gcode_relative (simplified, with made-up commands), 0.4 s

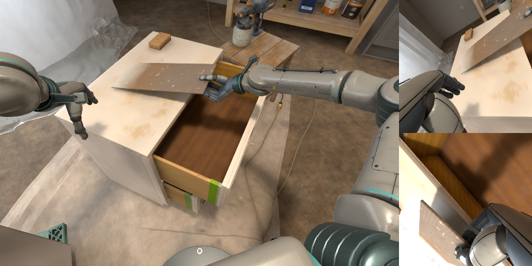R 676 -211 756, 62 78 8, 17 -3 -98, 0, tips 16 37 122, 21 51 120, 4 50 121, -12 47 119, -27 52 107. L 530 144 848, 0 0 -100, -98 19 0, 93, tips 15 10 122, 21 -103 119, 4 -105 123, -13 -106 119, -28 -102 98. Camera 120 -22 1241, 56 -18 -81, -30 -95 0

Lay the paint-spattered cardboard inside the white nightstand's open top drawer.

T1 G91 G1 X-4.8 Y-5.3 Z17.2 A2.5 B-3.2 C-2.0 S0.3
T1 M100 (middle) 0.3 1.0 1.2
T2 G91 G1 X0.0 Y-0.1 Z0.0
